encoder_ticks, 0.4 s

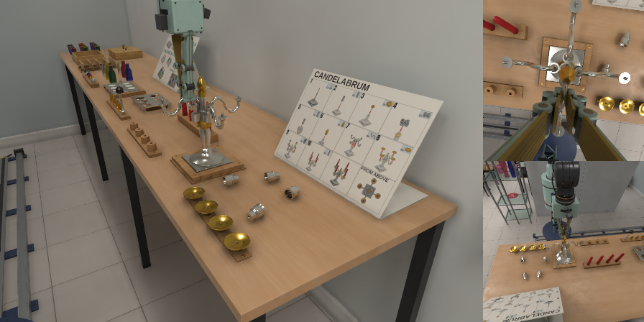R joints 1 40 110 0 30 -1, 754 -13 238, 0 0 -100, 0 -100 0, 9. Torso joints 220. Base. Camera 412 -921 507, 44 78 -45, 87 -50 -2
2059,2498,3300,2044,2395,2038,9,220,0,0,2048

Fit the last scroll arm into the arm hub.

2059,2513,3305,2042,2374,2040,0,220,0,0,2048
